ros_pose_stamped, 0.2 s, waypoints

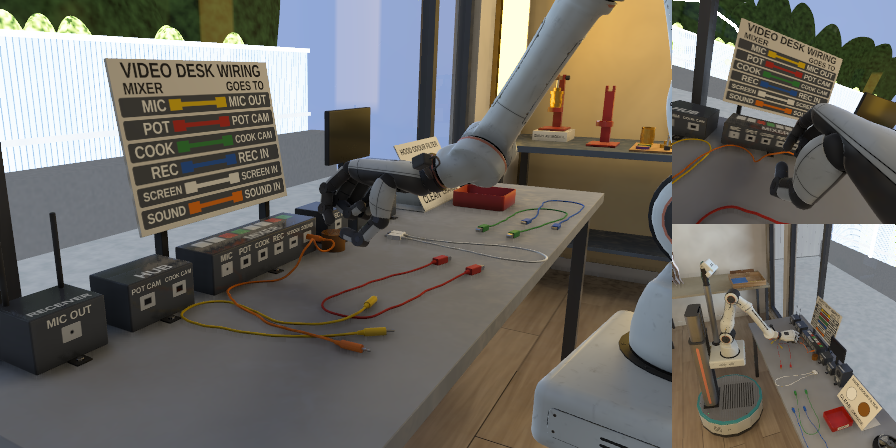R 628 19 99, 44 32 -84, 90 -11 43, 10, tips 24 44 154, 25 89 157, 9 62 105, -14 57 94, -31 55 85. Base. Camera -47 769 372, 65 -72 -25, -74 -67 0
pose: {position: {x: 0.6279, y: 0.0191, z: 0.0992}, orientation: {x: 0.691, y: 0.664, z: 0.283, w: 0.039}}
gripper: {position: 0.0102}
thumb: {thumb_x: 0.0243, thumb_y: 0.0443, thumb_z: 0.1544}
index: {index_x: 0.0248, index_y: 0.0894, index_z: 0.1568}
middle: {middle_x: 0.0093, middle_y: 0.0621, middle_z: 0.1048}
ring: {ring_x: -0.0141, ring_y: 0.0568, ring_z: 0.0940}
little: {little_x: -0.0306, little_y: 0.0555, little_z: 0.0847}
base: {forward: 0.0000, left: 0.0000, turn_left: 0.000}

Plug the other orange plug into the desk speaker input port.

pose: {position: {x: 0.6174, y: 0.0386, z: 0.0990}, orientation: {x: 0.634, y: 0.717, z: 0.289, w: 0.024}}
gripper: {position: 0.0099}
thumb: {thumb_x: 0.0244, thumb_y: 0.0444, thumb_z: 0.1544}
index: {index_x: 0.0248, index_y: 0.0894, index_z: 0.1567}
middle: {middle_x: 0.0092, middle_y: 0.0621, middle_z: 0.1045}
ring: {ring_x: -0.0141, ring_y: 0.0568, ring_z: 0.0941}
little: {little_x: -0.0304, little_y: 0.0556, little_z: 0.0844}
base: {forward: 0.0001, left: 0.0000, turn_left: 0.000}
